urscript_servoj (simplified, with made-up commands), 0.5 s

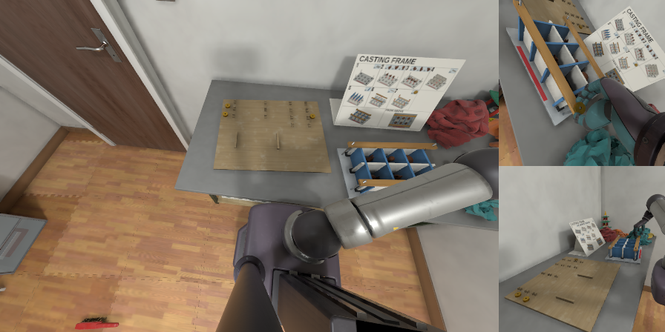R joints 64 64 -31 40 59 102 -122, 315 -544 116, 0 0 -100, 77 63 0, 20, tips 15 29 124, 24 64 125, 7 65 125, -10 40 61, -21 40 55. Torso joints 606. Base. Camera 3 159 671, 44 6 -90, 14 -99 0
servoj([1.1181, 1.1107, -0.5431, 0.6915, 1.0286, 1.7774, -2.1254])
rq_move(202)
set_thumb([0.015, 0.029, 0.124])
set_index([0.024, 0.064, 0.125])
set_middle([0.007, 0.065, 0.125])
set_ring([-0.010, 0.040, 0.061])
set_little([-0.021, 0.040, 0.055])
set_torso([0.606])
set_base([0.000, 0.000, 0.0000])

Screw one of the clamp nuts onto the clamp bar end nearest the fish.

servoj([0.7976, 0.7804, -0.7581, 1.4390, 1.2737, 0.9426, -1.4641])
rq_move(240)
set_thumb([0.016, 0.040, 0.121])
set_index([0.023, 0.058, 0.124])
set_middle([0.006, 0.058, 0.123])
set_ring([-0.010, 0.041, 0.057])
set_little([-0.021, 0.041, 0.051])
set_base([0.000, 0.000, -0.0002])
